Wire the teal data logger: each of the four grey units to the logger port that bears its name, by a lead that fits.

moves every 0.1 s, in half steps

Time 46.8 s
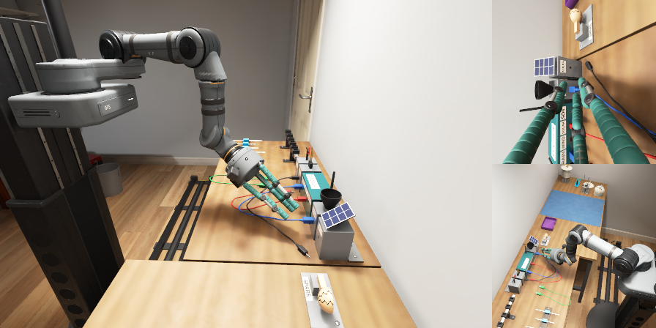C525 R528598374568552448427542447029e470501417

R492498502501538502500
R491500505501536502500
R491500505501534502500
R492500502501528502500
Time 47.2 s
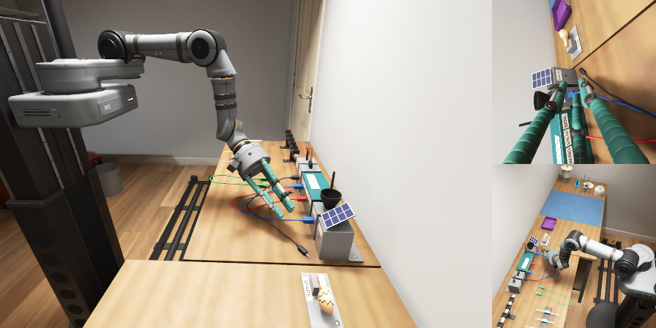C525 R526598375551554433415542469029e474501430

R494500501503522501500
R497500502503514501500
R498500501500508500500
hold
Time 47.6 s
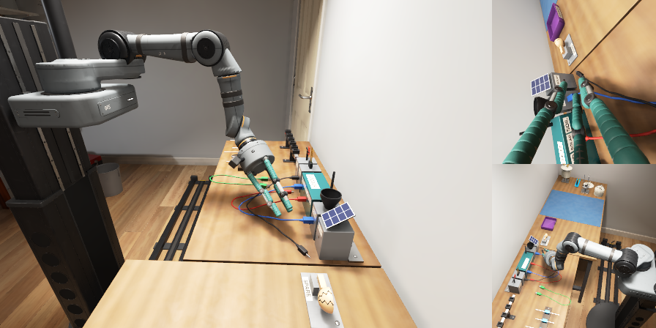C525 R525598375542555428411542480029e476501433

hold
hold
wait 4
R509500483501496502500
R519500466501494502500
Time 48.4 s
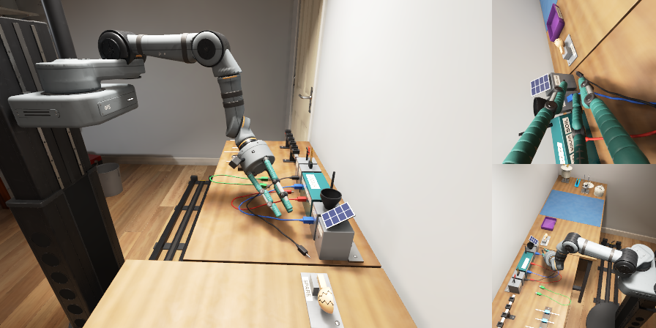C525 R525598374543555428411541479029e476501432

R527500447503490501500
R533500441504488502500
R527504447504490502500
R522512462503492501500
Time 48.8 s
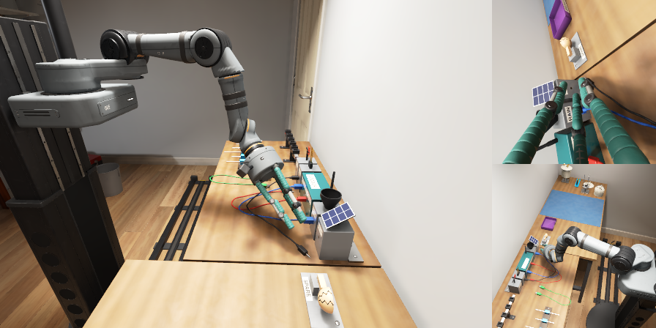C525 R532598363547557432412541474029e478501420

R511522480
R503530494
R500532500
R500532500e494530501
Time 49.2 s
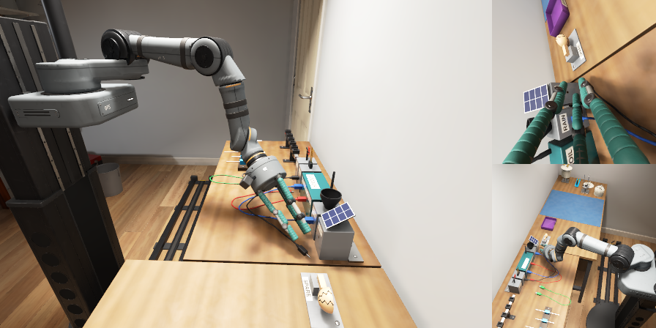C525 R533604360548557433413541472029e478507417

R500532500
R498530501
R500526500
R500522500
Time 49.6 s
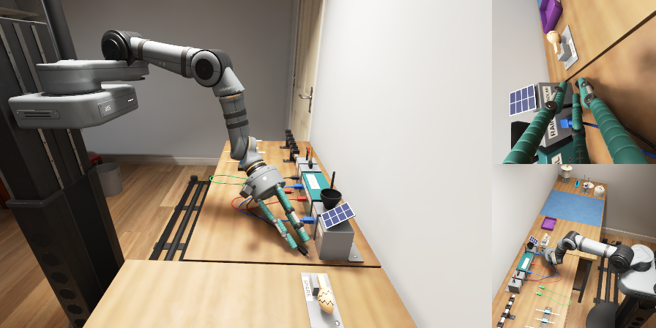C525 R533611360548557433413541472029e478514417

R500512500
hold
hold
hold
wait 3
